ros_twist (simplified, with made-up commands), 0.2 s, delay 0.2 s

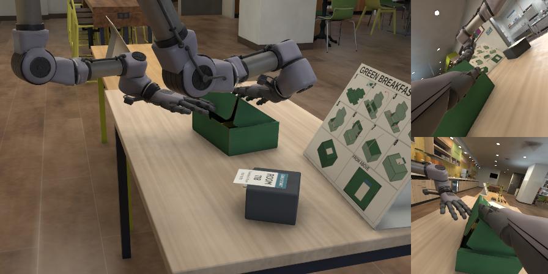R 483 -92 914, -31 36 -88, 44 88 20, 30, tips 56 104 74, 30 144 96, 5 154 102, -20 145 98, -44 120 88. L 402 73 852, 24 -41 -88, -44 76 -48, 28, tips 55 -104 74, 30 -141 100, 5 -153 102, -20 -146 95, -44 -121 87. Base. Camera -422 -1040 1345, 59 73 -35, 78 -63 1

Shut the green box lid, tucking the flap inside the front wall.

right_twist: {linear: {x: 0.020, y: -0.006, z: 0.003}, angular: {x: -0.04, y: -0.11, z: 0.12}}
right_gripper: {position: 0.029}
right_thumb: {thumb_x: 0.000, thumb_y: 0.000, thumb_z: 0.000}
right_index: {index_x: 0.000, index_y: 0.000, index_z: 0.000}
right_middle: {middle_x: 0.000, middle_y: 0.000, middle_z: 0.000}
right_ring: {ring_x: 0.000, ring_y: 0.000, ring_z: 0.000}
right_little: {little_x: 0.000, little_y: 0.000, little_z: 0.000}
left_twist: {linear: {x: 0.015, y: -0.004, z: -0.010}, angular: {x: 0.00, y: 0.00, z: 0.00}}
left_gripper: {position: 0.028}
left_thumb: {thumb_x: 0.000, thumb_y: 0.000, thumb_z: 0.000}
left_index: {index_x: 0.000, index_y: 0.000, index_z: 0.000}
left_middle: {middle_x: 0.000, middle_y: 0.000, middle_z: 0.000}
left_ring: {ring_x: -0.001, ring_y: 0.012, ring_z: 0.026}
left_little: {little_x: 0.005, little_y: -0.001, little_z: 0.008}
cmd_vel: {linear: {x: 0.000, y: 0.000}, angular: {z: 0.00}}
